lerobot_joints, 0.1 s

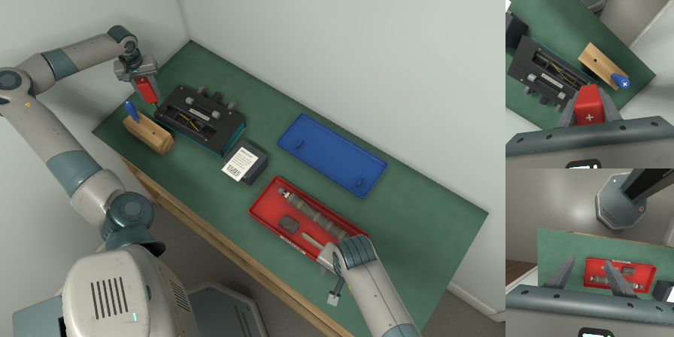R joints 113 22 -105 114 -73 76 -124, 503 -41 263, 0 0 -100, -51 86 0, 72. L joints 57 123 -78 98 106 -71 54, 189 784 203, 2 0 -100, -98 19 -1, 42. Torso joints 747. Base. Camera 299 -163 1297, 10 44 -89, 93 -35 -7
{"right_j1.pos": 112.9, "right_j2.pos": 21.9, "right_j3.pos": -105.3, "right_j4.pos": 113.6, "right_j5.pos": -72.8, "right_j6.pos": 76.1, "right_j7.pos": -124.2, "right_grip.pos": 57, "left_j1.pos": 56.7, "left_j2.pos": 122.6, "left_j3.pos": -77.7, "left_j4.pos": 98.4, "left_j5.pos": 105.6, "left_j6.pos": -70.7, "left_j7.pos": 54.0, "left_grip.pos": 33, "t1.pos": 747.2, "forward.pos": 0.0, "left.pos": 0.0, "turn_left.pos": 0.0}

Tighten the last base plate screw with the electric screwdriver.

{"right_j1.pos": 112.9, "right_j2.pos": 21.9, "right_j3.pos": -105.3, "right_j4.pos": 113.5, "right_j5.pos": -72.8, "right_j6.pos": 76.1, "right_j7.pos": -124.3, "right_grip.pos": 57, "left_j1.pos": 56.6, "left_j2.pos": 122.6, "left_j3.pos": -77.5, "left_j4.pos": 98.4, "left_j5.pos": 105.5, "left_j6.pos": -70.9, "left_j7.pos": 54.0, "left_grip.pos": 25, "t1.pos": 746.9, "forward.pos": 0.0, "left.pos": 0.0, "turn_left.pos": 0.0}
